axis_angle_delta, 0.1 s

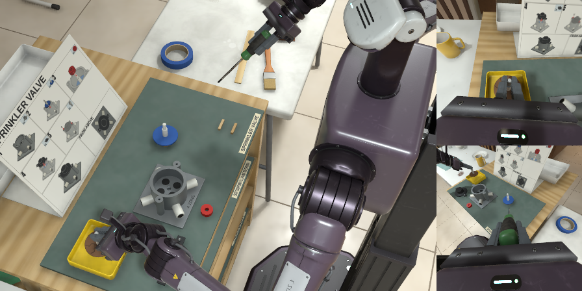R 384 -339 272, 54 55 -64, 71 -70 0, 29. L 589 274 113, 77 -10 -63, -13 -99 0, 9. Base. Camera 91 801 1434, 19 -55 -81, -94 -35 1

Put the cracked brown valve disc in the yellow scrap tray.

right position: 0.0 0.0 0.0; rotation: 0.81 -0.59 0.04 0.1; gripper: 0.0
left position: 0.0 0.0 -0.7; gripper: 0.0
base: 0.0 0.0 0.0
